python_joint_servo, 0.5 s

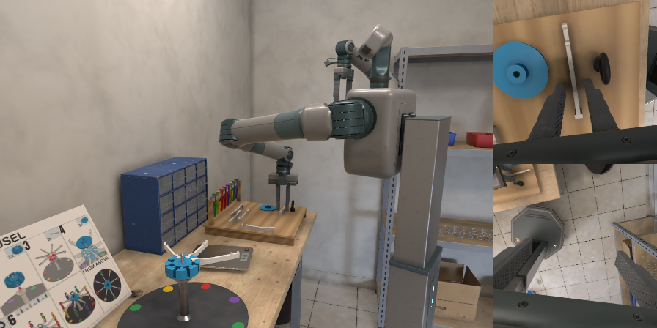R joints 135 67 -85 126 -46 114 -110, 338 -354 548, 0 0 -100, 0 -100 0, 128. L joints 83 9 -111 106 76 -71 32, 471 -44 66, 0 0 -100, -93 -36 0, 30. Torso joints 893. Base. Camera -336 1221 571, 62 -76 -19, -78 -63 0
right.servo_j([2.348, 1.174, -1.479, 2.197, -0.797, 1.998, -1.926])
right.gripper.move(0.128)
left.servo_j([1.444, 0.150, -1.936, 1.843, 1.334, -1.242, 0.553])
left.gripper.move(0.030)
torso.move(0.893)
base.move(0.000, 0.000, 0.000)

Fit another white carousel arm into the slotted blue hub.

right.servo_j([2.345, 1.177, -1.480, 2.203, -0.800, 1.995, -1.926])
left.servo_j([1.437, 0.146, -1.952, 1.834, 1.322, -1.227, 0.555])
torso.move(0.895)
